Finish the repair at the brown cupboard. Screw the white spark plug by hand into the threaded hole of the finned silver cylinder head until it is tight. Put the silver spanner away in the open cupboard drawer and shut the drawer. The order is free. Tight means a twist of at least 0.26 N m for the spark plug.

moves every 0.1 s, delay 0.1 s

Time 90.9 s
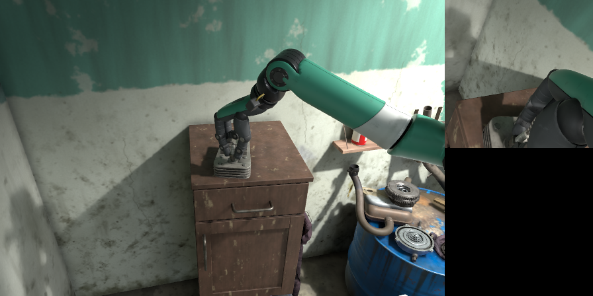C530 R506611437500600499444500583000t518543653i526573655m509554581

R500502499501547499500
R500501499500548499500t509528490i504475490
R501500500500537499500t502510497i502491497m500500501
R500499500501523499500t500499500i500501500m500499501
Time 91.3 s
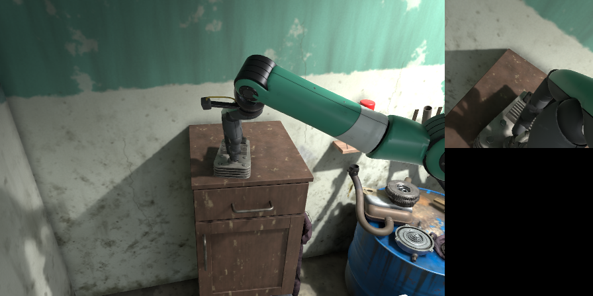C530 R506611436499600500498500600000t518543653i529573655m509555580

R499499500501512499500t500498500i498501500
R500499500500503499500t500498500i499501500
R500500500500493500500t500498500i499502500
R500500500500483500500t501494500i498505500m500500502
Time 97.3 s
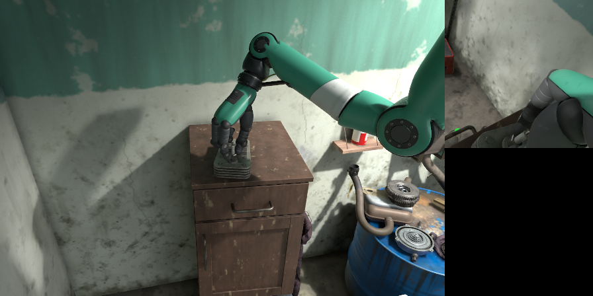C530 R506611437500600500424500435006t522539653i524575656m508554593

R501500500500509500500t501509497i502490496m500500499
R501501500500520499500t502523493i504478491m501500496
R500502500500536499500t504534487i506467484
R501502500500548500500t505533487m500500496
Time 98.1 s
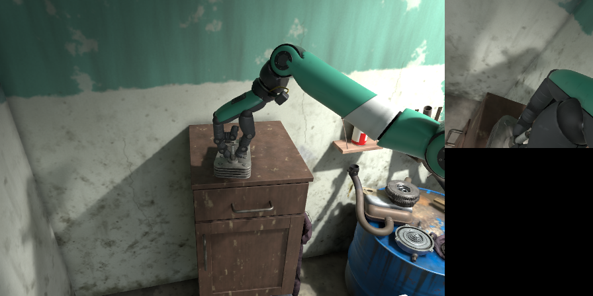C530 R506611437500600499406501535002t518542652i524572654m509555585

R501502500501542500500
R501502499501542500500m500500496
R501502499501542500500
R501502499501545500500
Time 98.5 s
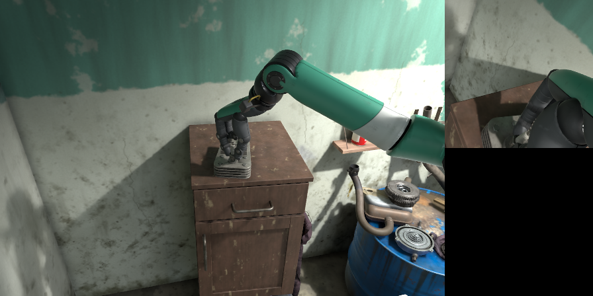C530 R506611437500600499446500584002t518542652i524573654m509555580

R501502499500549500500t509530488i506469486m500501498
R500500499500542499500t504515496i502484495m500501500
R500499499501529499500t499500500i500499500m500500501
R500499499501516499500t499499500i500501500
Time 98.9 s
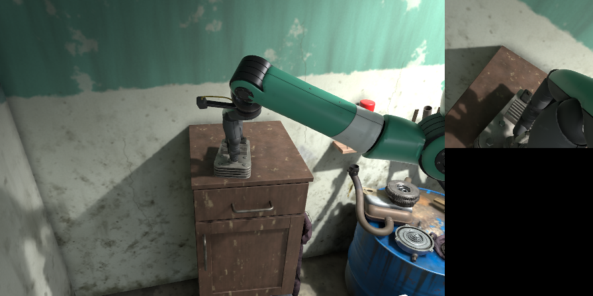C530 R506611437499600500503500600003t518541653i524574655m509555580

R500499499500506499500t500498500
R500500500500497499500t501498499i500501499
R500500500500488500500t501497499i500502499
R500500500499474500500t501496500i499505499m500498504
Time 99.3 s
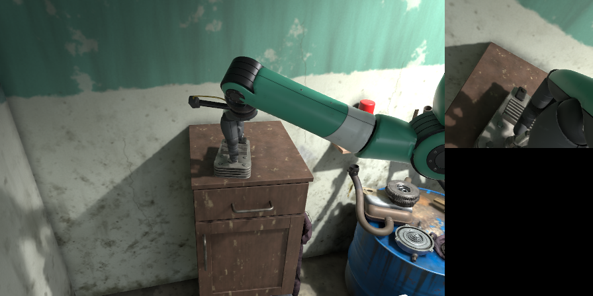C530 R506611436500600500499500600007t519539652i524576654m509555580

R500500500499459500500t502497501i499505500m500497505
R501499500500453500500t502498501m500500508
R501499500500455501500t502499501i500501501m500501506
R500499501500458502500m500501505
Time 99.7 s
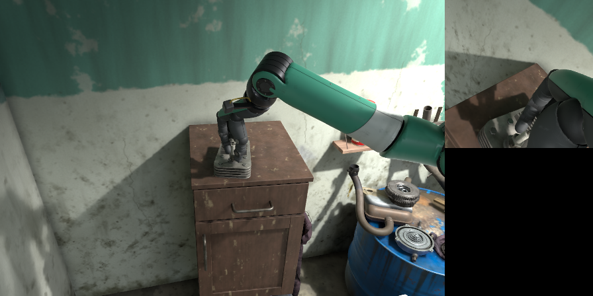C530 R506611436501600500439501579012t521535653i523581655m509554588

R500499501500459502500
R499499501500458501500m500500503
R499500501500457500500
R499500501499456500500m500501502
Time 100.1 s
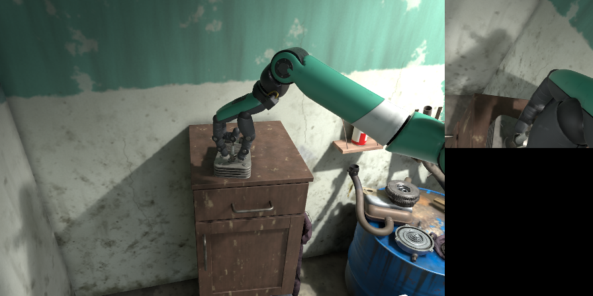C530 R506611437501600501403501526012t521535653i523581655m509554592

R500500501499453500500t500503500i500497500
R500499501499450500500t500505500i500494500
R499499500499450500500
R499499500499461500500t500505500i501494500
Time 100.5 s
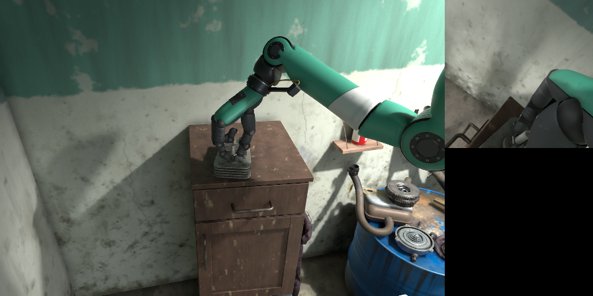C530 R506611437500600501411500454007t521539653i524576655m509554593

R500499501498476500500t500499500i501494500
R500499501499489499500t500501500i500498500
R499499500499498499500t501513496i502487495m500500498
R500500500499507500500t503527491i505474489m500499496
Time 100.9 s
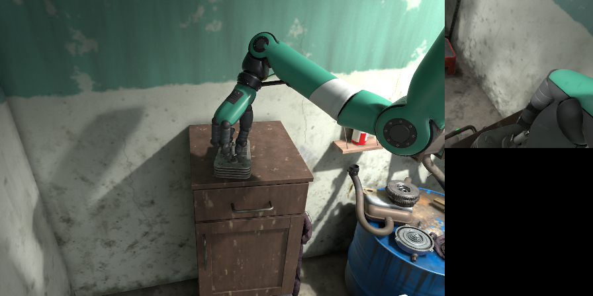C530 R506611437500600500423500436004t521539653i524573655m509555592

R501501500500517500500t504536485i507466483
R501501500500533499500m500500496
R501502500500547499500t506534486m500500496
R501502500501550500500t508534486m500500496
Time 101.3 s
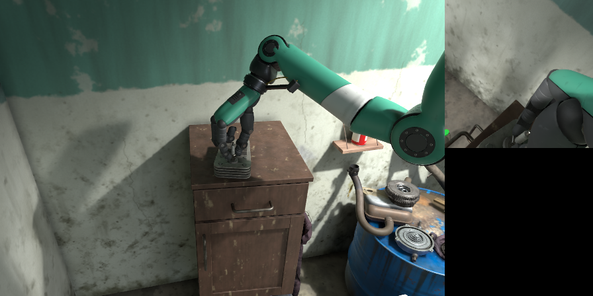C530 R506611437501600499402501478001t518542653i524572654m509554587

R501502500501548501500i506467485m500500496
R501502500501546501500
R501502500501543500500t509534486m500500496
R501502499501542500500
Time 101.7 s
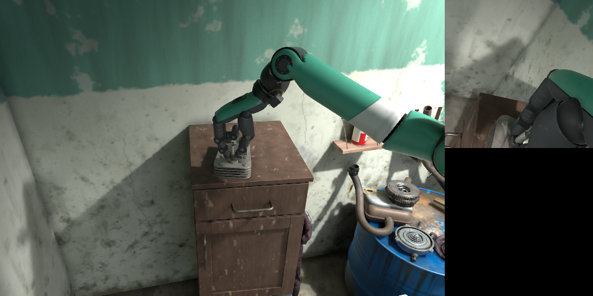C530 R506611437500600499411501546001t518542652i525572655m509554583

R501502499501542500500t510534486i505467484m500500497
R501502499501542500500m500501498
R500502499501544500500
R500502499500548499500
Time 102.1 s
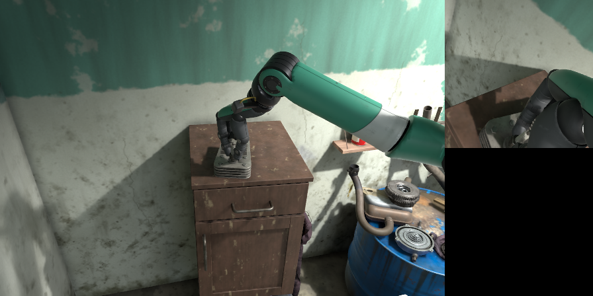C530 R506611437499600500458500591001t518542652i525572655m509555580

R500500499500545499500t506520494i502481493
R500499499500532499500t500502500i500498500
R500499499500518499500t500499500i500501500
R500499499500508499500t500499500i501501500
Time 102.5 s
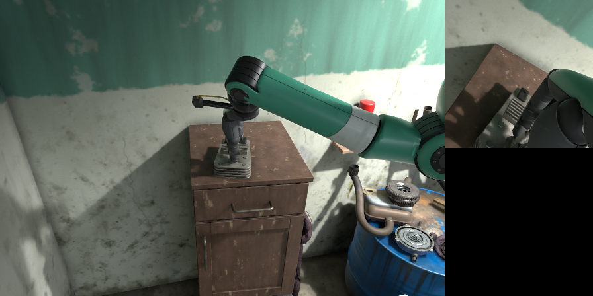C530 R506611437499600500506500600004t517541653i525574656m509555580

Rt500498499i500501499
Ri500501499
Rt502495500i499505499m500499505
Rt503496501i499506500m500499508
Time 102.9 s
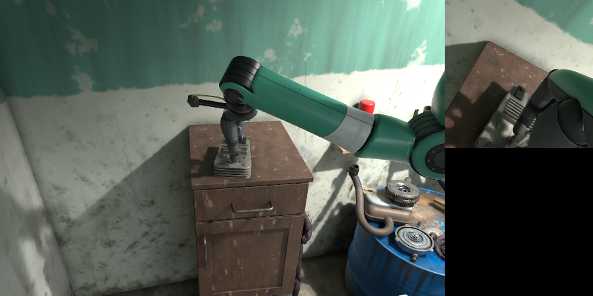C530 R506611436500600500508500600008t518538652i525577655m509555581

Rt503497501i498505500m500499509
R500500500500497500500i499502500m500500508
R500500500500489500500t501500500i499500500m500500503
R500500500500477500500t501500500i500499500m500500503
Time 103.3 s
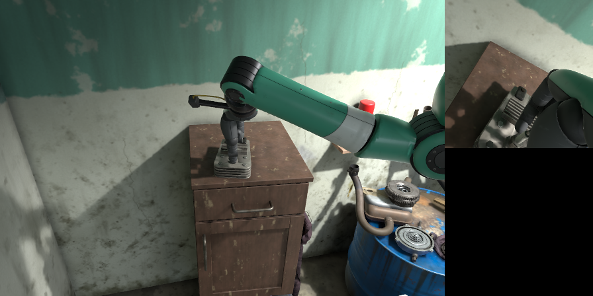C530 R506611436500600500500500600012t520535653i523582655m509554591

R500500500500462500500m499501502
R500500501500454500500
R501500501500455501500
R500499500500457501500
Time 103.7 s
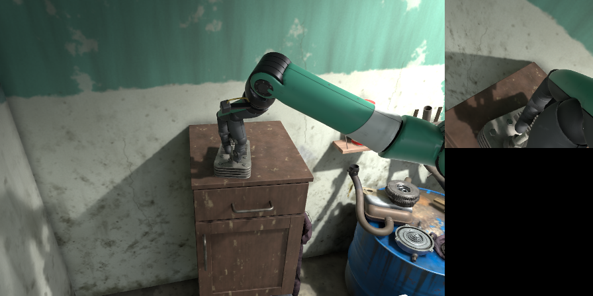C530 R506611437501600500441501581013t521535653i523581655m508554593

R500499500500458501500
R500499501499459501500
R500500501499458501500
R499500501499456501500
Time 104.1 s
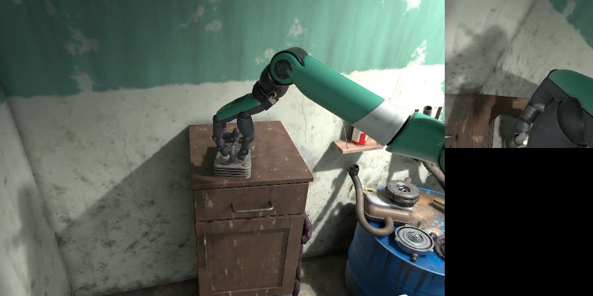C530 R506611436501600500404501530013t521535653i523581655m508555593

R499500501499454500500t500501500i500499500
R499499501499450500500t500505500i500496500
R500499500499448500500
R500499501499459500500t500504500i500496500
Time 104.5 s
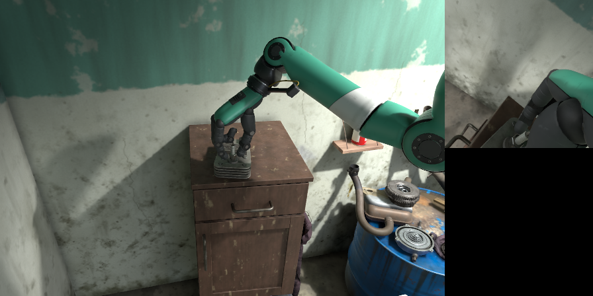C530 R506611436500600501410500457008t521538653i523578655m508555593

R499499501499473500500t500499500i500496500
R499499500499486500500i501496500
R500499500i501495500
R501500500499506499500i501495500
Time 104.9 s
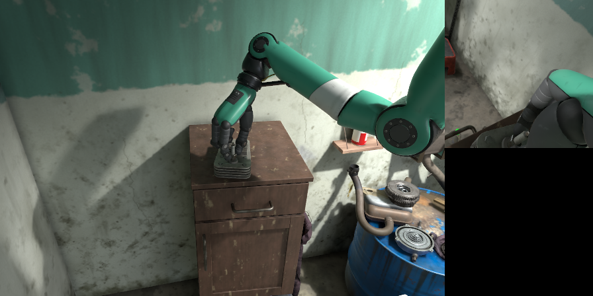C530 R506611437499600500424500435007t521537653i524574655m508555593

R500500500500515499500t501511497i501491497m500500499
R500502500500530500500t503524492i504478491m501500496
R501503501500545500500t504535486i506468484
R502502500500550500500m500500496
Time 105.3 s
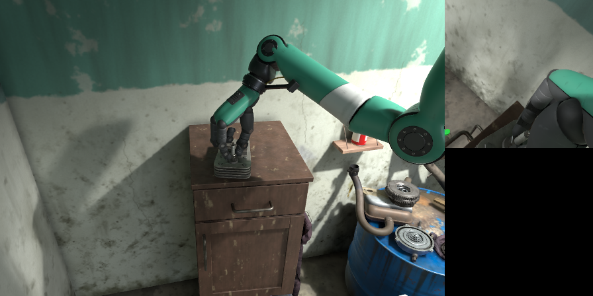C530 R506611437501600500403500474002t520541652i525572654m509555589

R501502500501549500500i505468485m500500496
R501502500501546500500t507533487m500500496
R502502500501544501500m500500496
R502502499501543501500
